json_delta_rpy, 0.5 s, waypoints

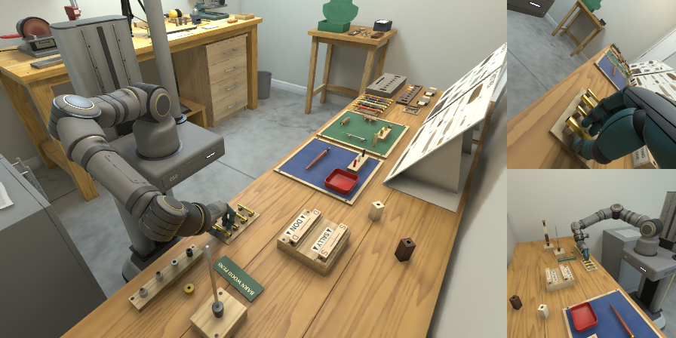R 445 -107 24, 0 20 -98, -2 98 20, 17, tips 13 25 104, 18 54 105, 3 54 105. Base. Camera 807 -415 552, -51 61 -60, 77 63 -1

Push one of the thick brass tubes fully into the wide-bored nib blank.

{"arm": {"position": {"x": 0.0, "y": 0.0, "z": 0.2}, "grip": 0.00, "thumb": {"thumb_x": 0.1, "thumb_y": 7.2, "thumb_z": 0.0}, "index": {"index_x": 0.0, "index_y": -10.1, "index_z": 0.1}, "middle": {"middle_x": 0.7, "middle_y": -9.1, "middle_z": 0.1}}, "base": {"forward": 0.1, "left": 0.0, "turn_left": 0.0}}
